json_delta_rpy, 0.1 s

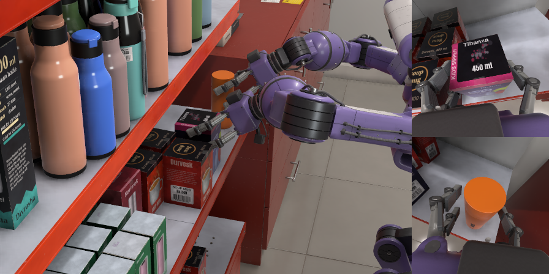R 718 -184 119, 82 20 -53, 23 -97 -1, 90. L 708 85 121, 85 -1 -53, -1 -100 0, 110. Camera 280 1571 957, 24 -84 -48, -96 -28 1

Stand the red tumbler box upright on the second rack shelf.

{"right": {"position": {"x": -15.2, "y": -1.3, "z": 12.8}, "rotation": {"roll": -0.2, "pitch": 0.0, "yaw": -2.0}}, "left": {"position": {"x": -16.5, "y": 0.2, "z": 10.0}}}
